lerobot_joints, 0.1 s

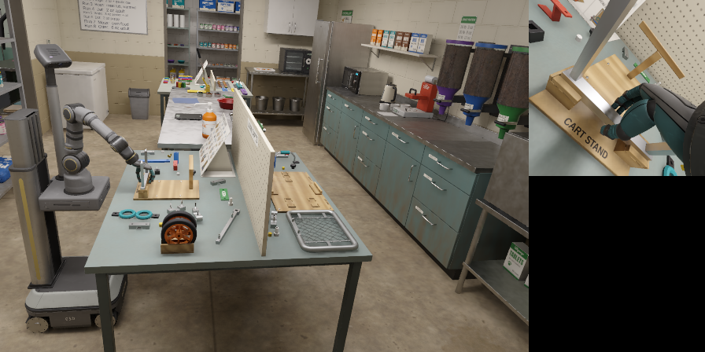R joints 13 1 -27 113 37 45 -63, 422 -191 58, -1 2 -100, 100 5 -1, 33, tips 13 16 105, 18 62 106, 3 62 105. Torso joints 417. Base. Camera 659 -1951 831, 18 91 -38, 98 -16 8
{"j1.pos": 12.7, "j2.pos": 0.8, "j3.pos": -26.9, "j4.pos": 112.7, "j5.pos": 36.7, "j6.pos": 44.9, "j7.pos": -63.5, "grip.pos": 41, "thumb_x.pos": 13.2, "thumb_y.pos": 16.3, "thumb_z.pos": 104.9, "index_x.pos": 17.9, "index_y.pos": 61.7, "index_z.pos": 105.8, "middle_x.pos": 3.4, "middle_y.pos": 61.8, "middle_z.pos": 105.5, "t1.pos": 416.6, "forward.pos": 0.0, "left.pos": 0.0, "turn_left.pos": 0.0}

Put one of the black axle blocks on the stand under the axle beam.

{"j1.pos": 12.7, "j2.pos": 0.8, "j3.pos": -26.9, "j4.pos": 112.7, "j5.pos": 36.7, "j6.pos": 44.9, "j7.pos": -63.5, "grip.pos": 44, "thumb_x.pos": 13.3, "thumb_y.pos": 14.8, "thumb_z.pos": 104.9, "index_x.pos": 17.8, "index_y.pos": 63.0, "index_z.pos": 106.0, "middle_x.pos": 3.4, "middle_y.pos": 63.2, "middle_z.pos": 105.4, "t1.pos": 416.6, "forward.pos": 0.0, "left.pos": -0.1, "turn_left.pos": 0.0}
